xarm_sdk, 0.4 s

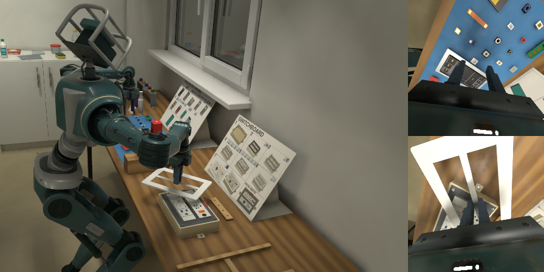R 296 -292 92, 0 1 -100, 75 66 0, 11. L 299 457 117, 0 -1 -100, 91 41 0, 48. Base. Camera -203 -1465 814, 42 82 -38, 90 -42 9
right.set_servo_cartesian([296.3, -292.5, 92.4, 179.9, -0.5, 131.6])
right.set_gripper_position(85)
left.set_servo_cartesian([299.1, 456.6, 117.1, -179.8, 0.2, 114.3])
left.set_gripper_position(370)
base.move(0.0, 0.0, 0.0)

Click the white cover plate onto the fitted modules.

right.set_servo_cartesian([297.8, -387.7, 95.4, 180.5, -0.2, 96.2])
right.set_gripper_position(0)
left.set_servo_cartesian([299.0, 456.9, 117.0, -179.8, 0.2, 114.3])
base.move(0.0, -0.1, 0.0)
